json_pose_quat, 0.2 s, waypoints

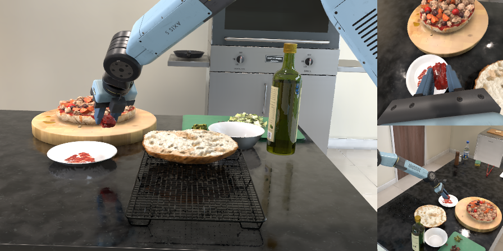R 672 657 1012, 59 31 -75, 47 -88 0, 31. Camera -386 457 1291, 96 -1 -27, 0 -100 3
{"arm": {"position": [0.672, 0.657, 1.012], "rotation": [0.084, -0.907, -0.227, -0.344], "gripper": 0.031}}

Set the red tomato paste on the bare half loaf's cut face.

{"arm": {"position": [0.672, 0.639, 1.019], "rotation": [0.082, -0.911, -0.219, -0.340]}}
